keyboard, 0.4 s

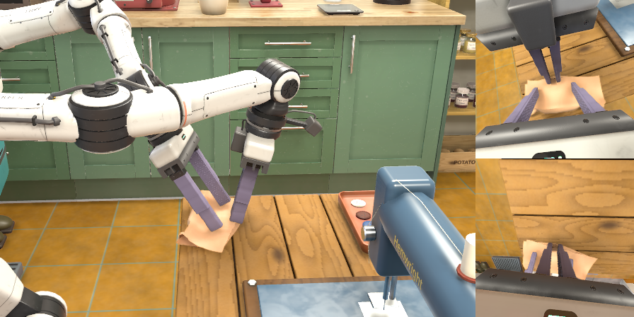R 2 510 926, -25 97 2, -7 0 -100, 14. L -34 507 930, 53 85 -7, -13 0 -99, 85. Camera 1325, 0 40 92, 100 0 0

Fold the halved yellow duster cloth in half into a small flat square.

R> f1 L> a2 f1 w1
